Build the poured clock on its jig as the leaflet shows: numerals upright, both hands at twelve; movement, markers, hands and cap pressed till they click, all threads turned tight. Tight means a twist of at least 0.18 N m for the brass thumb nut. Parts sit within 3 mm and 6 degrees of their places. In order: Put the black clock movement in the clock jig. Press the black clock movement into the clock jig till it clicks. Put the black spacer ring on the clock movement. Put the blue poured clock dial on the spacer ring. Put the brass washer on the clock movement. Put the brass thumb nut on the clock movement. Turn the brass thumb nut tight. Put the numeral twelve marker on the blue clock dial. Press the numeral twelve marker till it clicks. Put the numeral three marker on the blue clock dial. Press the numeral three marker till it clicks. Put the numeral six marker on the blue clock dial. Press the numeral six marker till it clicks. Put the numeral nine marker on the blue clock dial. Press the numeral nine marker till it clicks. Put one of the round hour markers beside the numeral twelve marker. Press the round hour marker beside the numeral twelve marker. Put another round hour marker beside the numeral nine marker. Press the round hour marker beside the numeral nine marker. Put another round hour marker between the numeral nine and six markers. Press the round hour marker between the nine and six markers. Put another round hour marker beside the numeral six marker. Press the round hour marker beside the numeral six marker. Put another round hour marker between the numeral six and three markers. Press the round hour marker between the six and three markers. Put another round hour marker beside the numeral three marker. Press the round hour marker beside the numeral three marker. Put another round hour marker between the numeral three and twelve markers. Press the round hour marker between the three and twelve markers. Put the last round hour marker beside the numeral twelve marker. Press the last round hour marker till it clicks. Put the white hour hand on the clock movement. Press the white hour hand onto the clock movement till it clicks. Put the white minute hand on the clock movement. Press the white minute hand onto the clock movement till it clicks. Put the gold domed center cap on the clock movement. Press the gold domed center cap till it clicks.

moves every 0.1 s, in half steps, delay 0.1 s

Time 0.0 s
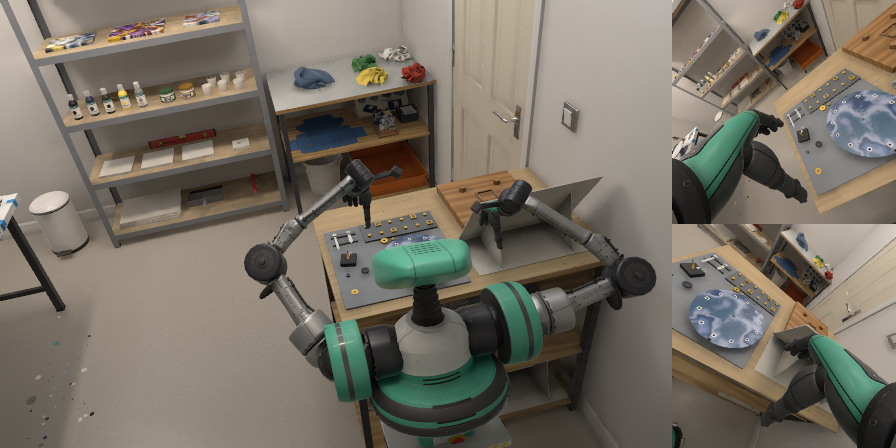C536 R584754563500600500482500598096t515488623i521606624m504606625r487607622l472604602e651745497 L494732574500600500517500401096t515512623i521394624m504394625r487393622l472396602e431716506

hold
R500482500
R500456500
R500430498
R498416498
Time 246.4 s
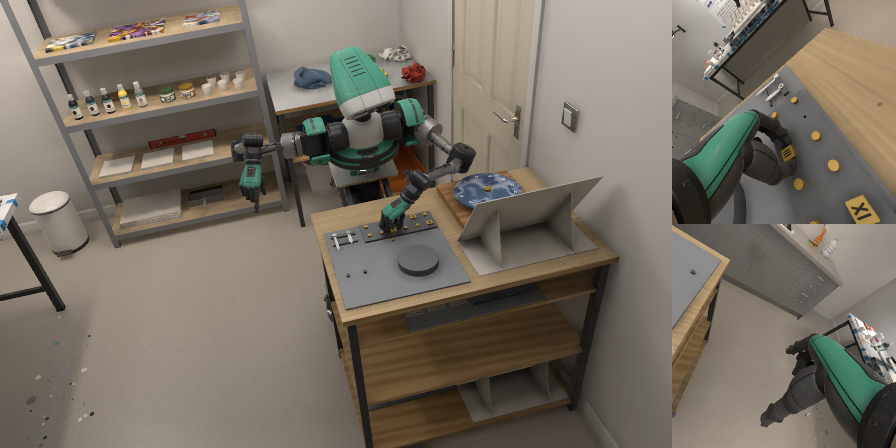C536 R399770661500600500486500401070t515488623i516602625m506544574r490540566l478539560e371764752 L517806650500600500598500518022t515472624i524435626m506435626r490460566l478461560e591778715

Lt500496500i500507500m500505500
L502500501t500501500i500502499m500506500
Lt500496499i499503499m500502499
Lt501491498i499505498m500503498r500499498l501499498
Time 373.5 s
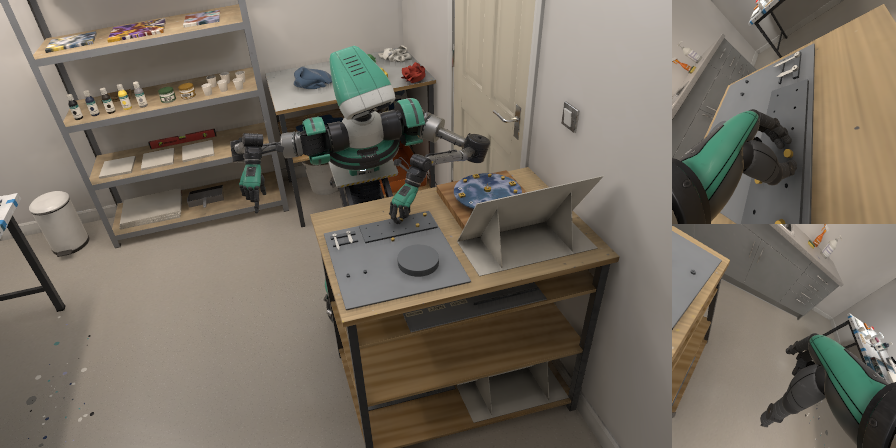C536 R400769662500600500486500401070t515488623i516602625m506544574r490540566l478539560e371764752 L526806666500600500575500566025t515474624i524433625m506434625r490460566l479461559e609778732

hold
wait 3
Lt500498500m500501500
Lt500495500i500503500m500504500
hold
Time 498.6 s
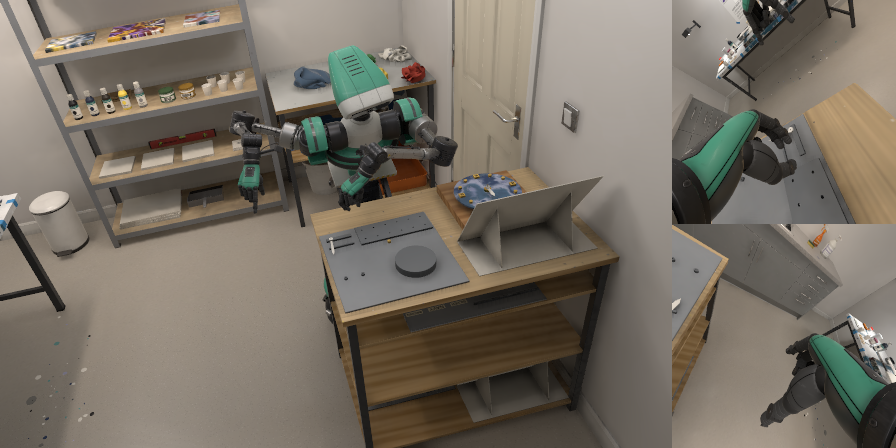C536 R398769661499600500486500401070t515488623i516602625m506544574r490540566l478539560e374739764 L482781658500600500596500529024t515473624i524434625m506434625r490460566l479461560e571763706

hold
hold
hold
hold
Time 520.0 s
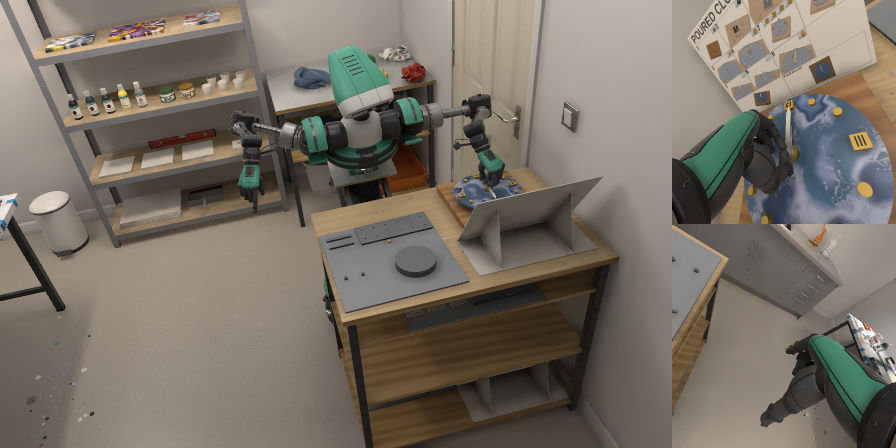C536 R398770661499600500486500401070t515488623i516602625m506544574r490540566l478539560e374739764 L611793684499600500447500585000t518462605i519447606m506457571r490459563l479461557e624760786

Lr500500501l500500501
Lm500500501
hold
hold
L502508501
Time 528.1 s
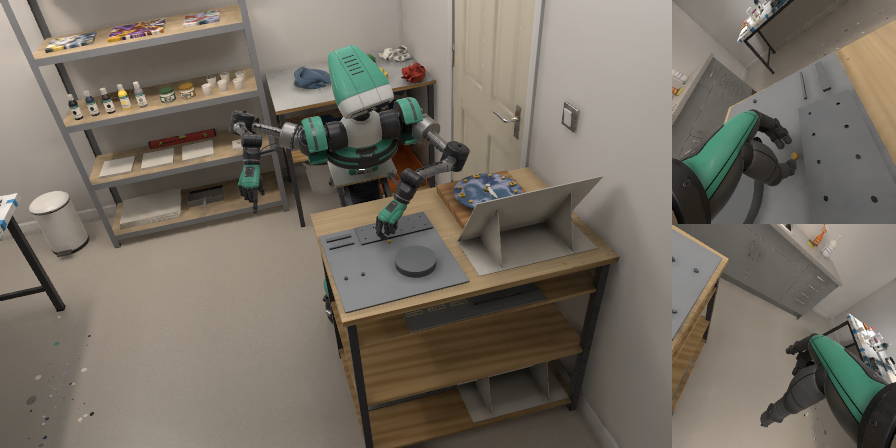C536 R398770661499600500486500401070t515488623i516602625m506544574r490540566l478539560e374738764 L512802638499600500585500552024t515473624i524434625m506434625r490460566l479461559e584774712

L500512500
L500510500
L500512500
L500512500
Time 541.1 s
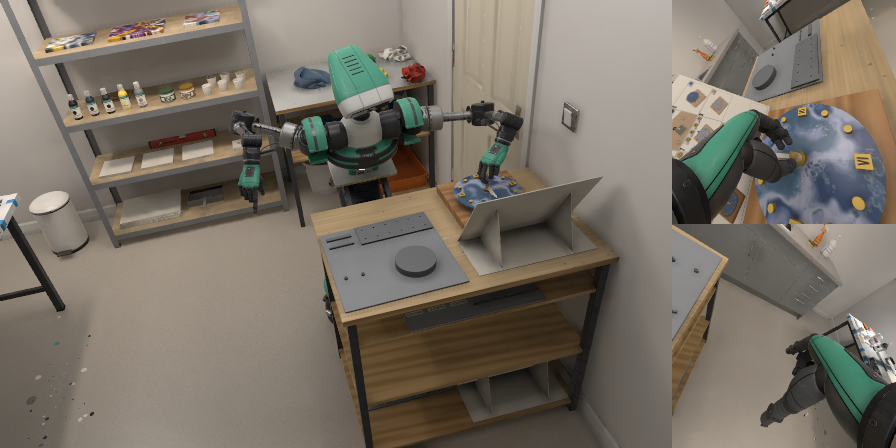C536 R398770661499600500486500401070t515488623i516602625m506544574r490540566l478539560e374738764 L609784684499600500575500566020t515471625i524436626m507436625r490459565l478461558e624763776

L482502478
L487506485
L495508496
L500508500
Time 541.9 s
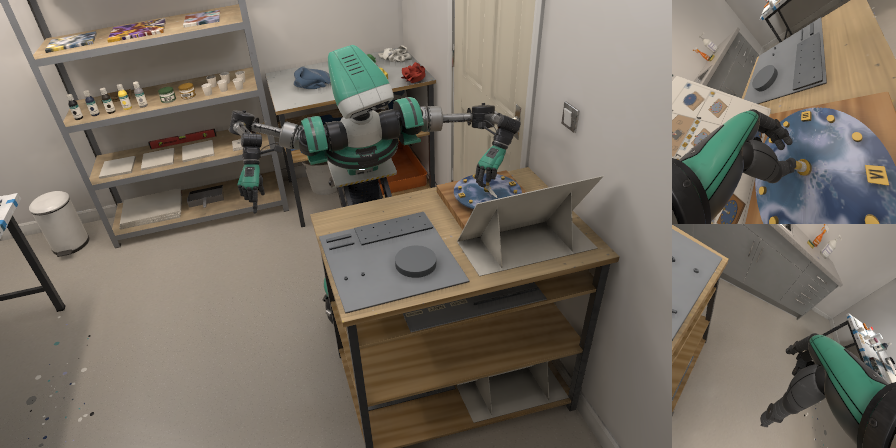C536 R398770661499600500486500401070t515488623i516602625m506544574r490540566l478539560e374738764 L607785680500600500575500566020t515471625i524436626m507436625r490459566l478461559e624765772

L500520500
L501524498
L501528498
Lt501500500
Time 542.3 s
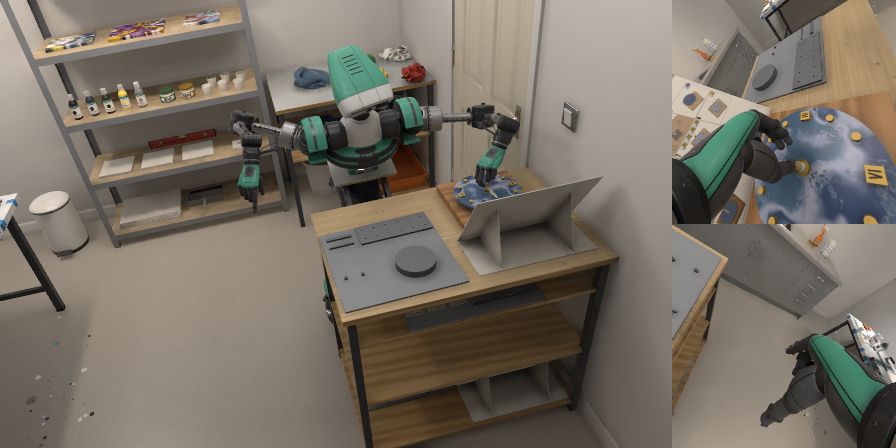C536 R398770662499600500486500401070t515488623i516602625m506544574r490540566l478539560e374738764 L607785681500600500575500567019t514470624i524436626m507436625r490459566l478461559e624765772

hold
Lt502501500
hold
Lt502501501
hold
L501524498
L501518498t503501502
L501512498
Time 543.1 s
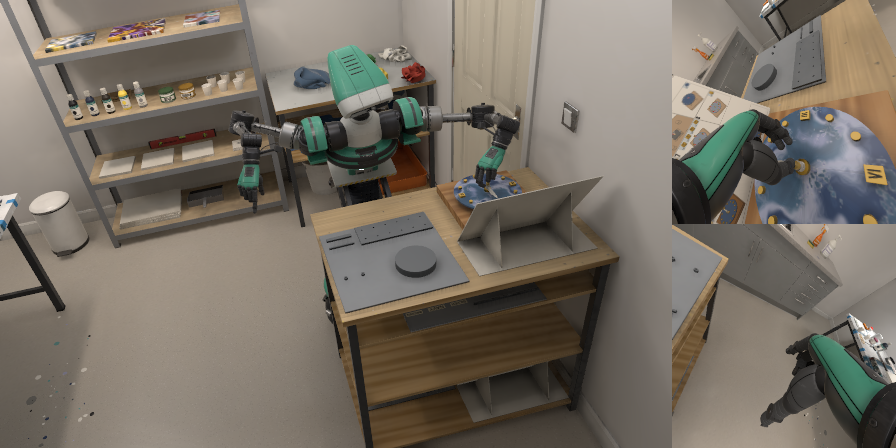C536 R398770662499600500486500401070t515488623i516602625m506544574r490540566l478539560e374738764 L607786681501600500575499567019t514470623i524436626m507436625r490459566l478461559e624765772

L501506498
L501500498t503502501
L500494500
L500488500
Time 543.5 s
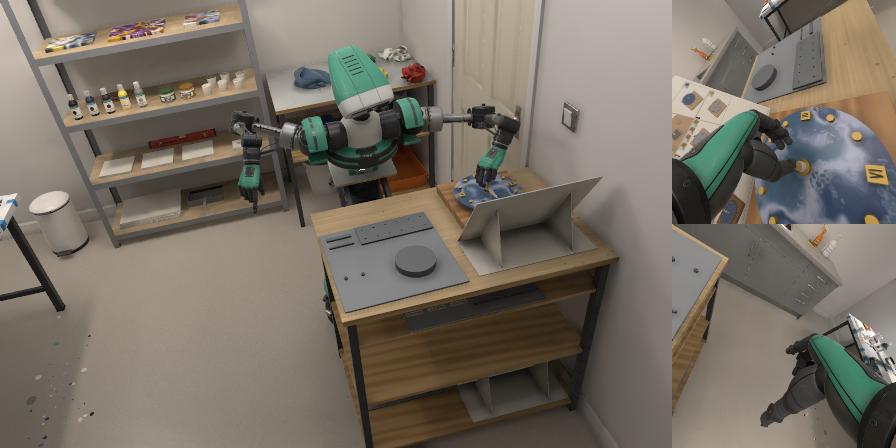C536 R398770661499600500486500401070t515488623i516602625m506544574r490540566l478539560e374739764 L607785680500600501575500566020t516471625i524436626m507436625r490459566l478461559e624765772

Lt499500500
Lt498499499
hold
L500500500
L499494502t499503500i500497500m500497500
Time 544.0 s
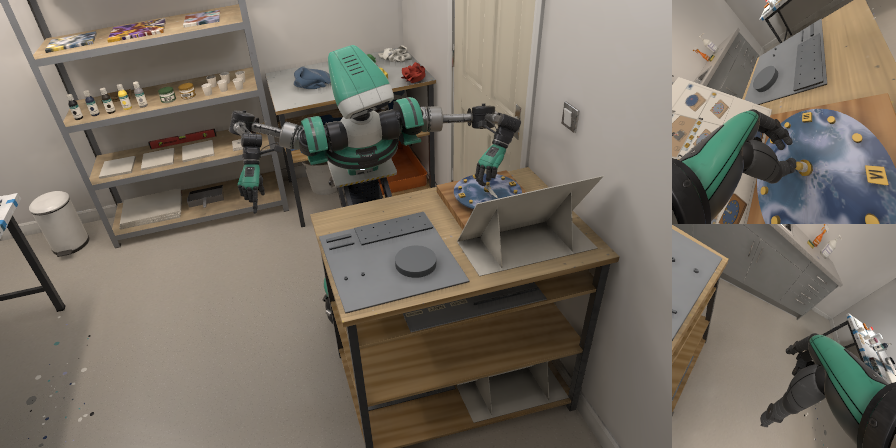C536 R398770661499600500486500401070t515488623i516602625m506544574r490540566l478539560e374738764 L607784680499600500575500566020t515471624i524436626m507436625r490459566l478461559e624765772

L498468504t500508500i500492500m500492500
L493444506500498500500t500503500i500498500m500497500
L477430516500490500500t500506500i500495500m500495500
L459432531500482500500t500509500i500491500m500491500
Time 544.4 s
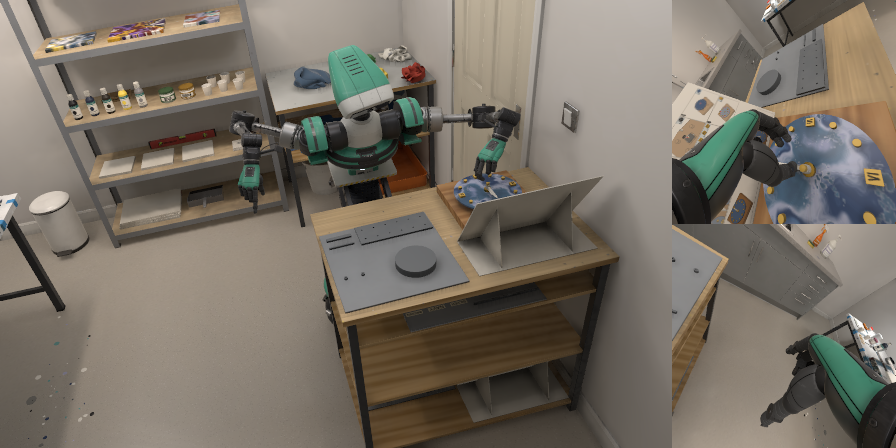C536 R398770661499600500486500401070t515488623i516602625m506544574r490540566l478539560e374738764 L606776681499600500574500567030t515476624i524431626m507431626r490459566l478461559e624764770

L443442546500472500500t500514500i500485500m500485500
L431454556500466500500t500517500i500483500m500483500
L425460560500464500500t500516500i500484500m500484500
L424462559502464501500t500511500
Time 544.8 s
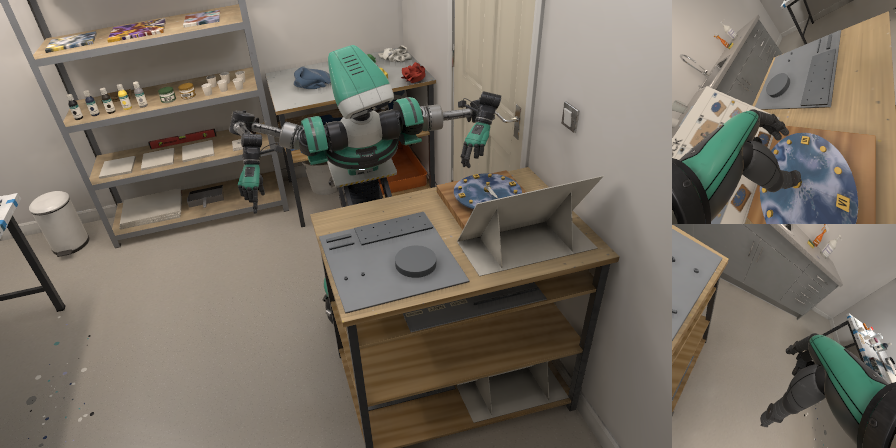C536 R398770661499600500486500401070t515488623i516602625m506544574r490540566l478539560e374738764 L593764691500600500558500581064t515493625i524413626m507413626r490459566l478461559e624760778

L426464558502466501500
L433466553502468501500
L447474541499474502500
L462482529501482503500
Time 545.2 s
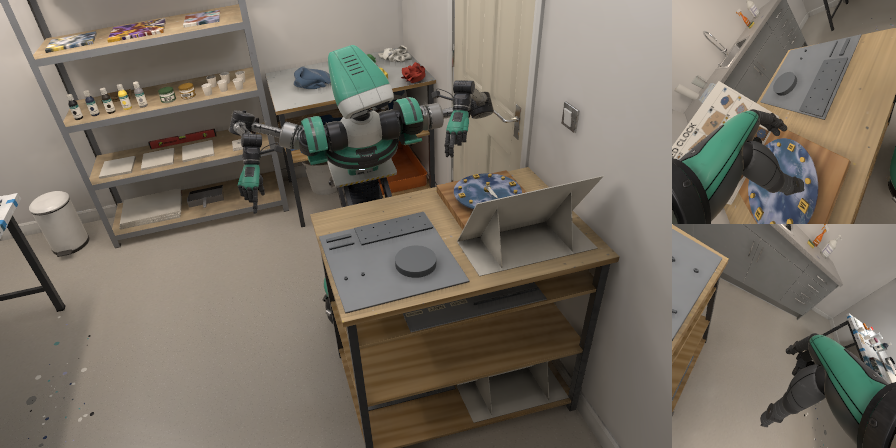C536 R398770661499600500486500401070t515488623i516602625m506544574r490540566l478539560e374738764 L578757704500600499535501594080t515501625i524406626m507406626r490459566l478461559e624757785

L479490517
L491496505502498501500
hold
hold
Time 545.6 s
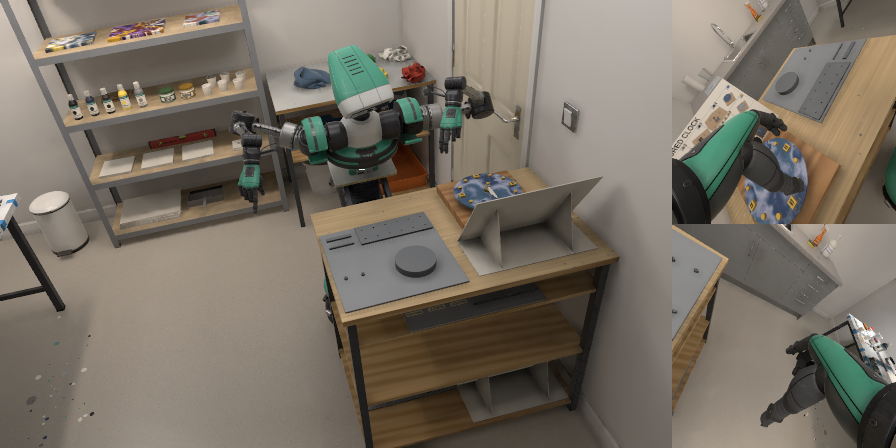C536 R398770661499600500486500401070t515488623i516602625m506544574r490540566l478539560e374738764 L575755706499600500532500595080t515501625i524406626m507405626r490459566l478461559e624757784

hold
hold
hold
hold
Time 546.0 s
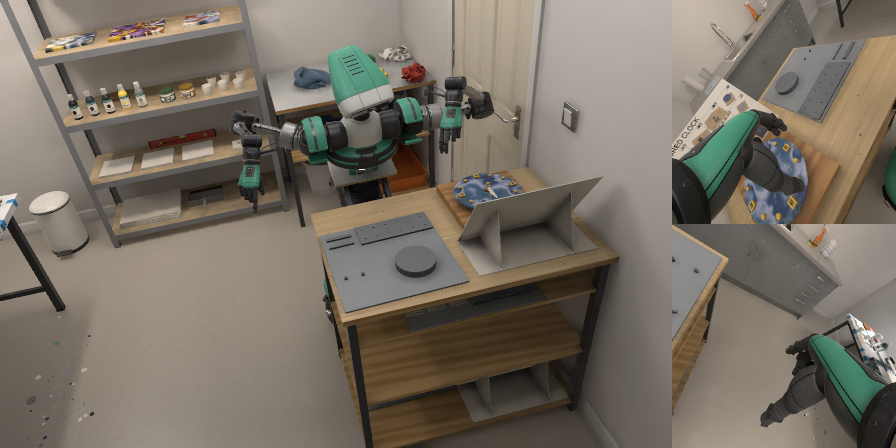C536 R398770661499600500486500401070t515488623i516602625m506544574r490540566l478539560e374738764 L575755706499600500532500595080t515501625i524406626m507405626r490459566l478461559e624757783

hold
hold
hold
hold
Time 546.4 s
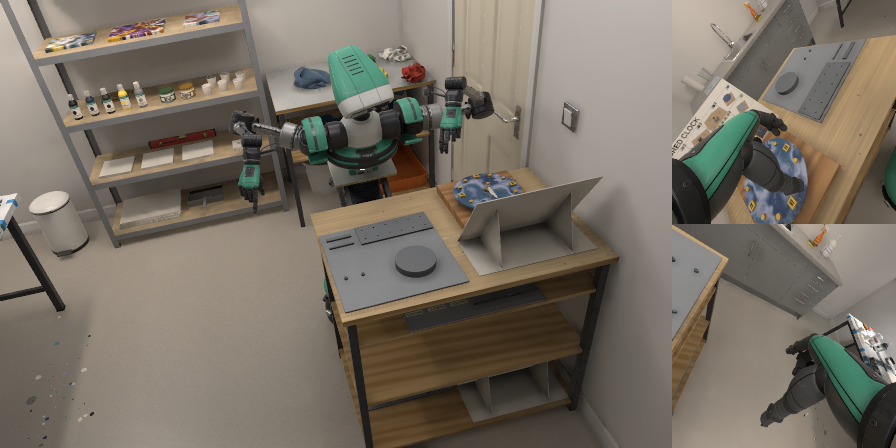C536 R398770661499600500486500401070t515488623i516602625m506544574r490540566l478539560e374738764 L575755706499600500532500595080t515501625i524406626m507405626r490459566l478461559e624757783

done
